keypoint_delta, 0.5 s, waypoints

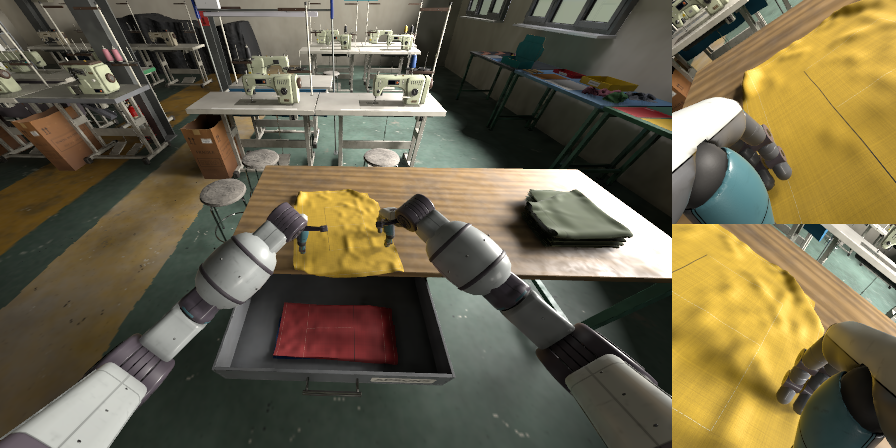R 189 647 581, 0 100 0, -11 0 99, 50, tips 21 22 153, 30 93 154, 6 93 154. L -126 644 546, -1 100 0, 12 0 -99, 50, tips 22 -23 153, 30 -93 154, 6 -93 154. Base. Head 0 45. Camera 1472, 0 71 71, 100 0 0

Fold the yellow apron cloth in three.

R500509500501501496501501505t500500500 L500513499500500502500499502t500500500 B500500500
